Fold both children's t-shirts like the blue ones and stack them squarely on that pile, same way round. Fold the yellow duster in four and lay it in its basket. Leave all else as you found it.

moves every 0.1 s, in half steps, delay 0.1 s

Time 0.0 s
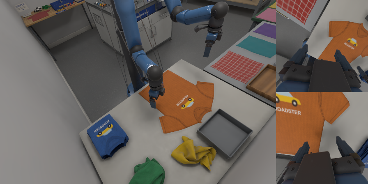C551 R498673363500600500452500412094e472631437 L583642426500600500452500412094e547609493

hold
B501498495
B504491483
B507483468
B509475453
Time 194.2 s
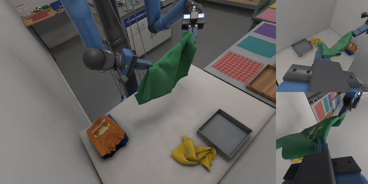C551 R495597358582550527547413516004e424614403 L542595383482547414402500521007e507615478

hold
hold
R500498500500500500521
hold
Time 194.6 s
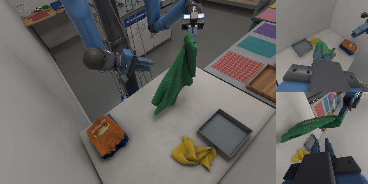C551 R495597358582550527547413516029e424614403 L542595383482547414402500521007e507615478

hold
hold
R499500502500500500522 L500498500
hold
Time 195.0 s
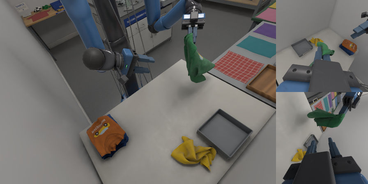C551 R495597358582550527547413516050e424614403 L542595383482547414402500521007e507615478

R498500499
hold
R500500500
hold
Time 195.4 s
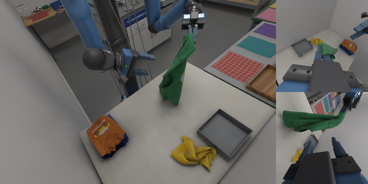C551 R494597358582550527547413516065e424614403 L542594383482547414402500521007e507615478

hold
hold
hold
hold
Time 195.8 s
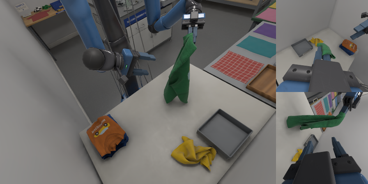C551 R494597358582550527547413516065e424614403 L542594383482547414402500521007e507615478

hold
R494500499 L501492498
R490500497500502500500 L500482496498500499500
R485500494 L497472492496500500500
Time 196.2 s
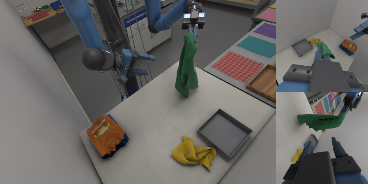C551 R494597358582550527547413516065e424614403 L542593382482547414402500521007e508615478

R480500494500502500500 L498466490
R479502493 L499462488497500501500
R479504493500502500500 L498458487495500502500
R480506494 L498458487
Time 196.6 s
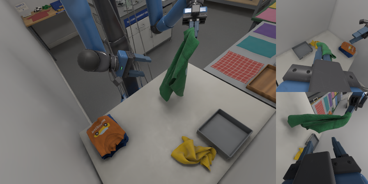C551 R489598357583550526548413515065e423614404 L542586380482544412402500520007e511614474

R480506494500502500500 L497458489496500500500
R481506493500504500500 L495458488496500500500
R483508493 L495458488495500502500
R485508494500502500500 L494458490495500502500
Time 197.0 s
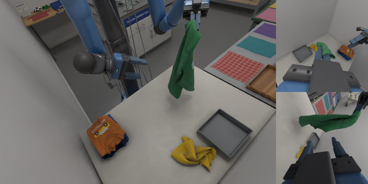C551 R485599355583550524548413514065e422614406 L541576377482542411402500520007e516613468

R485508494500502500500 L492458489495500502500
R486512493500502500500 L492458489495500502500
R488514494500502500500 L492460489495500502500
R488512496500504500500 L492462489496500500500
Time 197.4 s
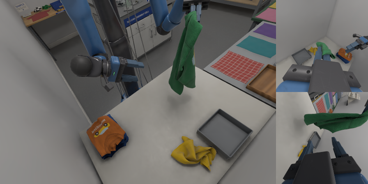C551 R482602354584550523548413513065e421615407 L539567375481538409402500520007e520612462

R490512497 L491464491496500500500
R493510496 L492472494496500500500
R495508497500502500500 L496480495496500500500
L497488496
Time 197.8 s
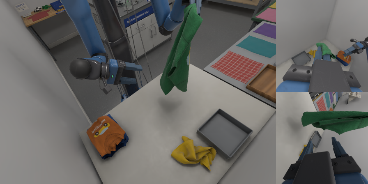C551 R480604353584550521548413512065e421615409 L538560373481535408402500520007e524610457

hold
hold
hold
hold
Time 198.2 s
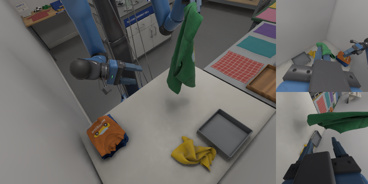C551 R480604353584550521548413512065e420615410 L537559373481534408402501520007e524609456

hold
hold
hold
hold
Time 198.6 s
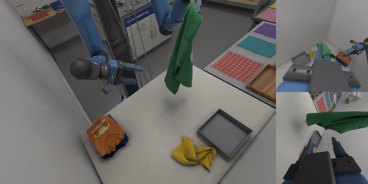C551 R480604353584550521548413512065e420615409 L537559373481534408402501520007e524609457

hold
hold
hold
hold
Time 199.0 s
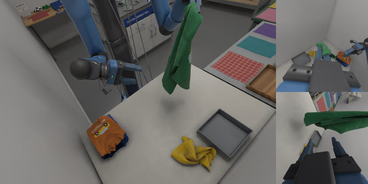C551 R480604353584550521548413512065e420615409 L537560373481534408402501520007e524609457

hold
hold
hold
hold
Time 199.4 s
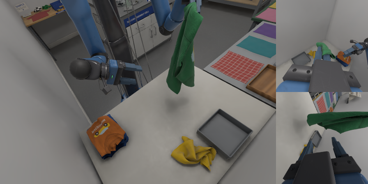C551 R480604353584550521548413512065e420615409 L537559373481534408402501520007e524609457

hold
hold
hold
hold
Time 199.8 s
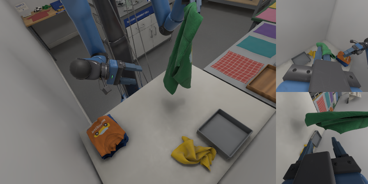C551 R480604353584550521548413512065e420615409 L537559373481534408402501520007e524609457

hold
hold
hold
hold
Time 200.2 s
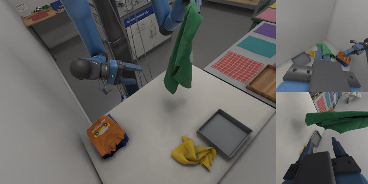C551 R480604353584550521548413512065e420615409 L537559373481534408402501520007e524609457

hold
hold
hold
hold
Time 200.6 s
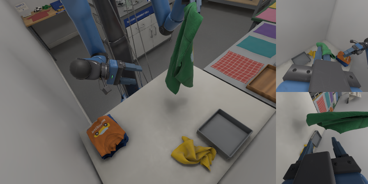C551 R480604353584550521548413512065e420615409 L537559373481534408402501520007e524609457

hold
hold
hold
hold
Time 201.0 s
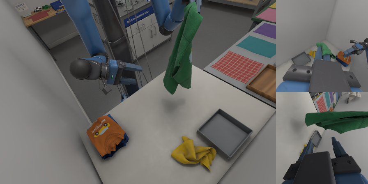C551 R480604353584550521548413512065e420615409 L537559373481534408402501520007e524609457

hold
hold
hold
hold
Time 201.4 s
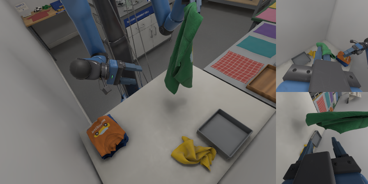C551 R480604353584550521548413512065e420615409 L537559373481534408402501520007e524609457

hold
R500500500502500501500 L500502500502496505500
R501500498506502501500 L500504500503494508500
R501502498511504501500 L501506498503490511500
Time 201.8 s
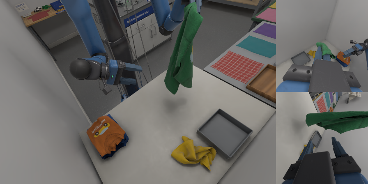C551 R480605353584550521549413511065e421615409 L537560373482534408402498518007e524610457

R501502498512504502500 L501508498503486515500
R501502498512504502500 L501510498504484518500
R501502498514506503500 L503510499506484519500
R503504499517506502500 L503510499506484519500
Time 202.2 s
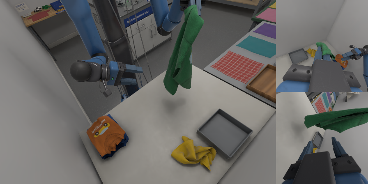C551 R480605352584549523550413501065e421615408 L538562372488536407401486508007e522610458

R503504499515504501497 L501512498506484519500
R503504499514504503500 L501512498506484519500
R503504499514506503500 L501512498505482521500
R503502499515506501500 L501512498506482519500
